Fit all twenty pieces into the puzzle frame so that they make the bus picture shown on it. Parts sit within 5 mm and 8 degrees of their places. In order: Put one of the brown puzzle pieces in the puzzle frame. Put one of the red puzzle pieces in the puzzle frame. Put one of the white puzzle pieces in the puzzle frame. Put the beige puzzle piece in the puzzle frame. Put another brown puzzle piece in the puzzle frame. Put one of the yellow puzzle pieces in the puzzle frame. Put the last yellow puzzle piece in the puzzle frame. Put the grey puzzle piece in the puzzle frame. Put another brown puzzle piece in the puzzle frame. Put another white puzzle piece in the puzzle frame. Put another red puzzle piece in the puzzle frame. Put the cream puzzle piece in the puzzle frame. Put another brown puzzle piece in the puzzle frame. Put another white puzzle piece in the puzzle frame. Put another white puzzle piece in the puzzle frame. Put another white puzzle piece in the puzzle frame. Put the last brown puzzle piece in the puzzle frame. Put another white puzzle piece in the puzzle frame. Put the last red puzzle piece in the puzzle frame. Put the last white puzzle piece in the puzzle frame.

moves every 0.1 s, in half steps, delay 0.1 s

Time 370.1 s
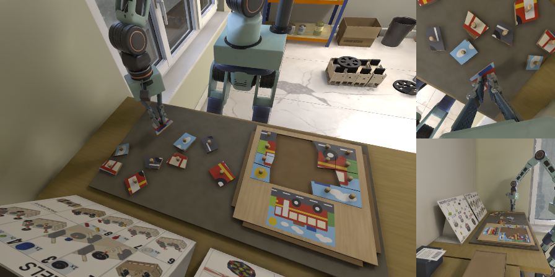C552 R453623365500600499410500456010e487487413

R596500460500524500500
R596500460500524500500
R597500458501524497500
R595498459501524497500
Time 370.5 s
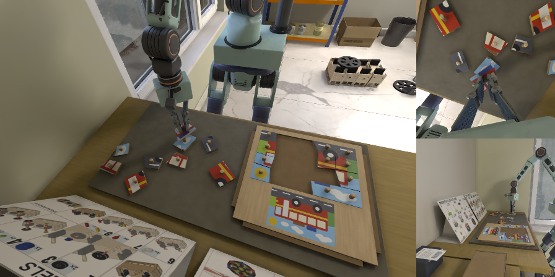C552 R475623356500600499404500473010e498484406

R595498459499522498500
R597498458499522498500
R595500459499524498500
R595500459499524498500
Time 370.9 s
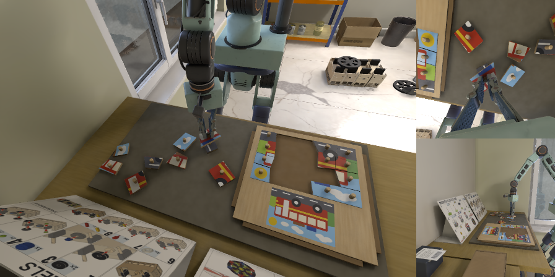C552 R498622346500600499400500493010e509484400

R596500460500524500500
R596500460500524500500
R597498458499524498500
R595498459499524498500
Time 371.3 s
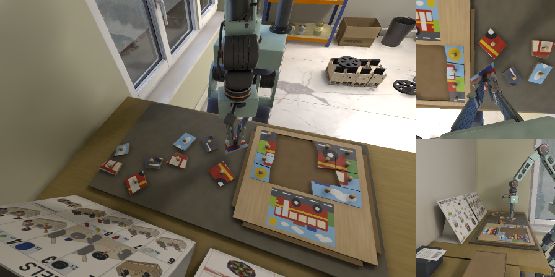C552 R517622338500600499400500509010e520485394

R595500459499524498500
R595500459499522498500
R596500460499522498500
R596498460500524500500
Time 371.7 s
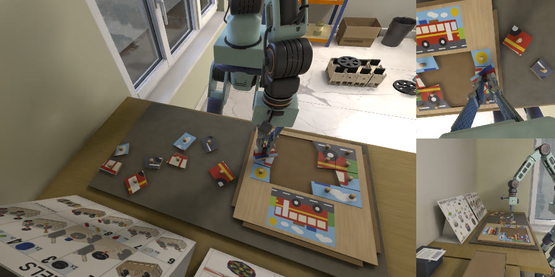C552 R538622328500600499404501527010e531489388

R596500460500524500500
R595500459499524498500
R592504460499524498500
R586508463499524498500
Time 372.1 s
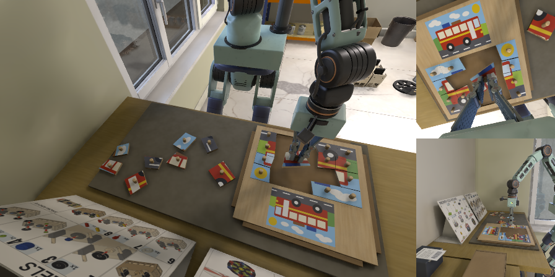C552 R559622319500600500410501544010e544495383

R572516470499522498500
R557520475499522498500
R540522481497518499500
R525522488498512501500
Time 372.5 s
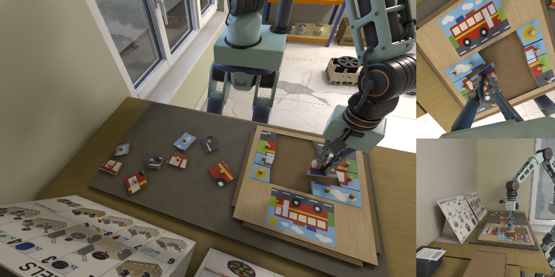C552 R574626313501600500419501559010e552502379

R513518496
R504514498
hold
hold
